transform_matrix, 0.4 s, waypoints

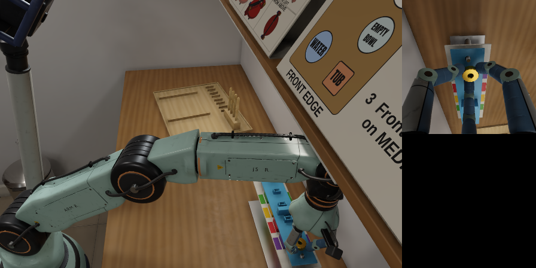R 589 -152 143, -3 2 -100, -85 53 3, 22, tips 0 -16 146, 17 10 147, -18 11 146. Base. Camera 321 -516 756, 10 78 -62, 99 -12 0
matrix: -0.529 -0.848 -0.027 0.589 -0.849 0.528 0.023 -0.152 -0.006 0.035 -0.999 0.143; gripper: 0.022; thumb: 0.000 -0.016 0.146; index: 0.017 0.010 0.147; middle: -0.018 0.011 0.146
base: 0.000 0.000 0.000

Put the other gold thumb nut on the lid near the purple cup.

matrix: -0.529 -0.847 -0.045 0.591 -0.848 0.529 0.017 -0.159 0.010 0.047 -0.999 0.143; gripper: 0.008; thumb: 0.000 -0.010 0.143; index: 0.004 0.005 0.141; middle: -0.005 0.006 0.141
